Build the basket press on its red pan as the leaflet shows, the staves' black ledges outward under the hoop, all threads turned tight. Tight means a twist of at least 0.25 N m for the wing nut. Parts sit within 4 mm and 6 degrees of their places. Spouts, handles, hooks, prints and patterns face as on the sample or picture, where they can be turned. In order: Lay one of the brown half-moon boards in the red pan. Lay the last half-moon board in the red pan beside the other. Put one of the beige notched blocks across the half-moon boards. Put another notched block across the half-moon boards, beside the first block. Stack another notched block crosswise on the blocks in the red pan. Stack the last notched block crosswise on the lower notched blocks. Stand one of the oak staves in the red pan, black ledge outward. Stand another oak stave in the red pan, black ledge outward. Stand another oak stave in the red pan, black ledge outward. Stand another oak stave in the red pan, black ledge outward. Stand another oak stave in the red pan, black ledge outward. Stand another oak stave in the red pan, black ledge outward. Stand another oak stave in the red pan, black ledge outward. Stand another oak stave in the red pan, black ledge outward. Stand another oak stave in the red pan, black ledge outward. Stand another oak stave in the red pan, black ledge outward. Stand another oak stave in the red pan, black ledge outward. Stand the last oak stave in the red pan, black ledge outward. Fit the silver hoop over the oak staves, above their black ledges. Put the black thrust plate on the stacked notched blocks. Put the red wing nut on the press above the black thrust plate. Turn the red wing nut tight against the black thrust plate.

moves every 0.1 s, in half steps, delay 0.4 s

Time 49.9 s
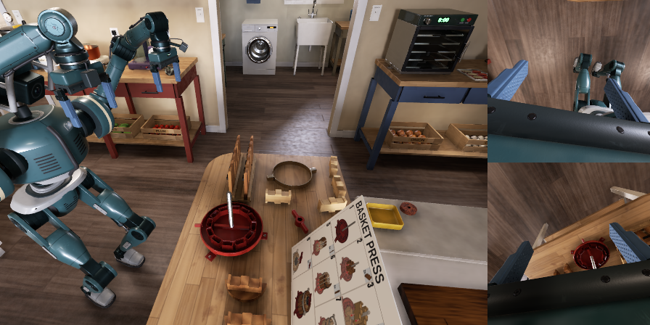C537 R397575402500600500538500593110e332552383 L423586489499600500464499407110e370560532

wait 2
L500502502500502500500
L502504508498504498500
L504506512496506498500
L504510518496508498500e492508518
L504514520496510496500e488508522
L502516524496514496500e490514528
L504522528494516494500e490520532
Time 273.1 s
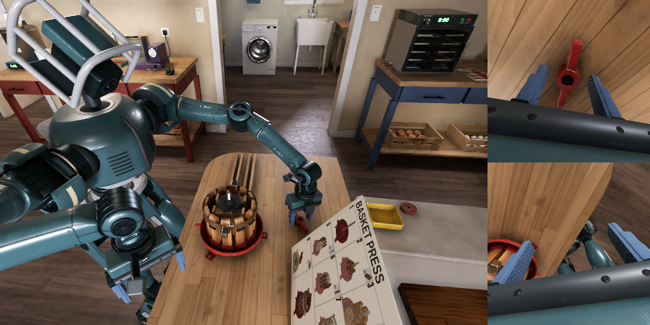C537 R449629315500600500417500445105e381570284 L545677392500600500594500533058e494600443

hold
hold
hold
hold
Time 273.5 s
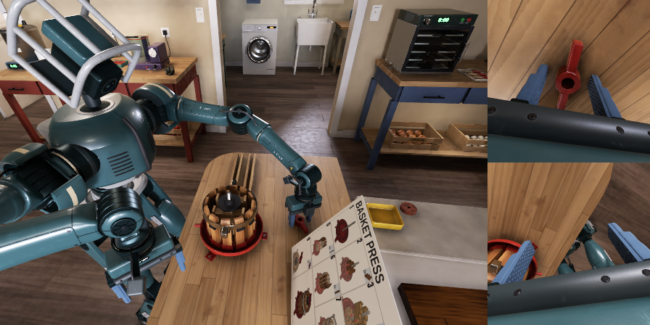C537 R449629315500600500417500445105e381570284 L545678392501600500594499533058e494601443

hold
hold
hold
L500488500
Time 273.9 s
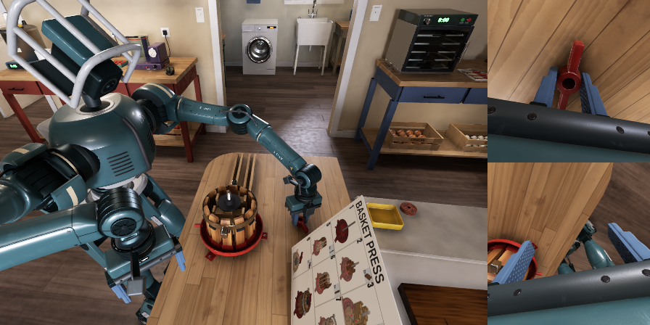C537 R449629315500600500417500445105e381570284 L545677392501600500594499533032e494601443

L498474501
L489456498
L477442495
L462422494500504500500
L448408490498506501500e500422536
L435400489498506501500
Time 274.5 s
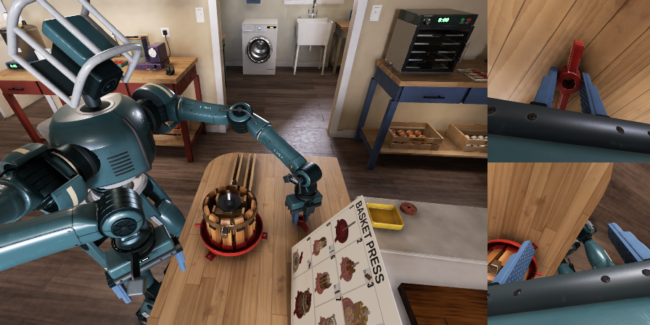C537 R449629315500600500417500445105e381570284 L545675392501600500594499533032e494599444

L424400488500508500500
L413406486501510502500
L405412482501510502500
L399422482501508502500
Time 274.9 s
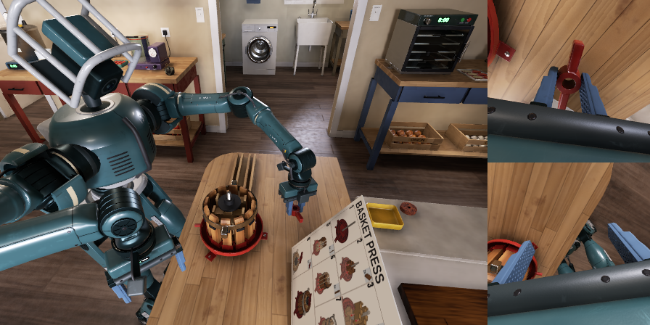C537 R449629315500600500417500445105e381570284 L537659391501600499595499531032e495586451

L395430483500508500500
L395438483500508500500e475448502
L399446482501506502500
L412464484501504502500
